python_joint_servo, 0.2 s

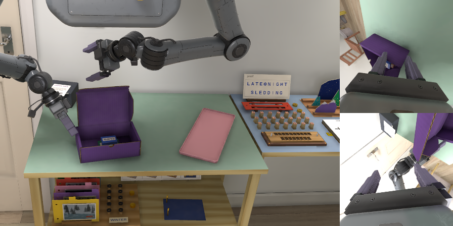R joints 21 35 -104 131 50 -46 -55, 246 53 318, 56 61 -56, -68 -6 -73, 94. L joints 7 31 -44 80 -68 -20 21, 226 120 64, -31 -50 -81, 92 7 -39, 50. Torso joints 732. Base. Camera -1019 105 870, 83 -23 -50, -22 -97 8
right.servo_j([0.367, 0.609, -1.818, 2.291, 0.870, -0.799, -0.965])
right.gripper.move(0.094)
left.servo_j([0.126, 0.547, -0.775, 1.398, -1.194, -0.348, 0.358])
left.gripper.move(0.050)
torso.move(0.732)
base.move(0.000, 0.000, 0.000)

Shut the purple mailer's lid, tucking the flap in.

right.servo_j([0.421, 0.630, -1.784, 2.291, 0.735, -0.860, -0.805])
left.servo_j([0.114, 0.547, -0.782, 1.402, -1.162, -0.374, 0.348])
